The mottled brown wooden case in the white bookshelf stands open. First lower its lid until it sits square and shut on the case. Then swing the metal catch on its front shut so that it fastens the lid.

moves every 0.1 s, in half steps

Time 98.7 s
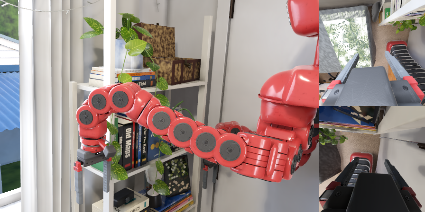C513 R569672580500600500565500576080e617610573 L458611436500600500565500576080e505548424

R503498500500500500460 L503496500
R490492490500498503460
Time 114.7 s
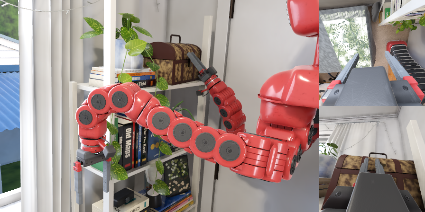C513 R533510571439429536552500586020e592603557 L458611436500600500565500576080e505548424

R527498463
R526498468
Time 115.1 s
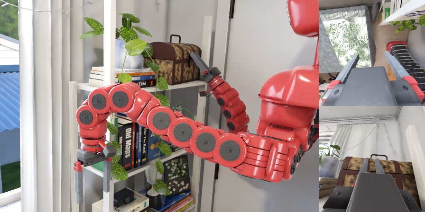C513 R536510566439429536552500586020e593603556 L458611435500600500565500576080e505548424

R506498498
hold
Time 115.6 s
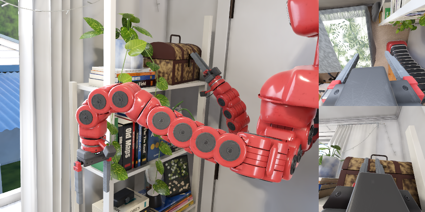C513 R536510566439429536552500586020e593603556 L458611436500600500565500576080e505548424

R523410488500500500540
R523390488500500500540
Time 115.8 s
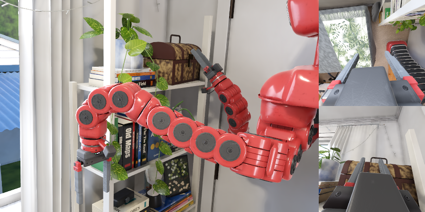C513 R537506566439429536552500586042e592597557 L458611435500600500565500576080e505548424

R522388489500500500531
R519404491
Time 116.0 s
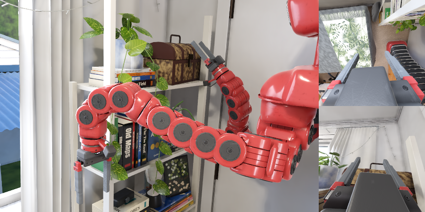C513 R538498565439429536552500586071e590588559 L458611436500600500565500576080e505548424

R515434494
hold
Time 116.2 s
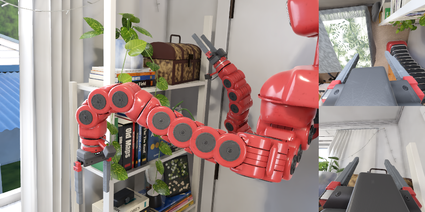C513 R539489564439429536552499586080e589582560 L458611436500600500565500576080e505548424

R509482499
hold
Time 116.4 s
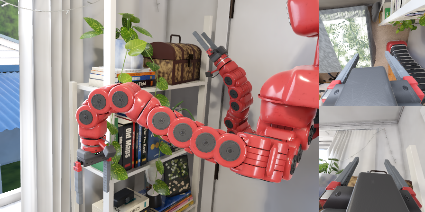C513 R540488564439429536552499586080e589580560 L458611435500600500565500576080e505548424

hold
hold
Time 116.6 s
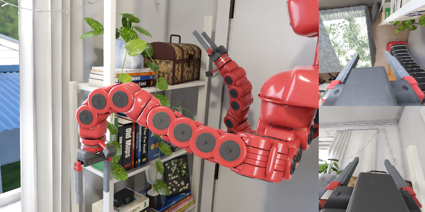C513 R540487564439429536552499586080e589580560 L458611436500600500565500576080e505548424

hold
hold
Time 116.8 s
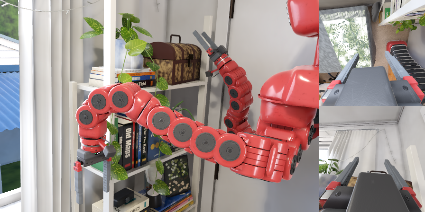C513 R540487564439429536552499586080e589580560 L458611436500600500565500576080e505548424

hold
hold
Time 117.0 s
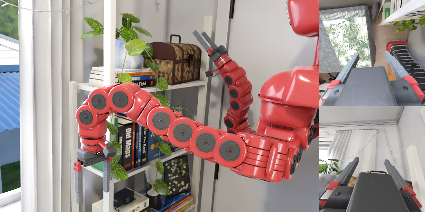C513 R540487564439429536552499586080e589580560 L458611436500600500565500576080e505548424

hold
hold
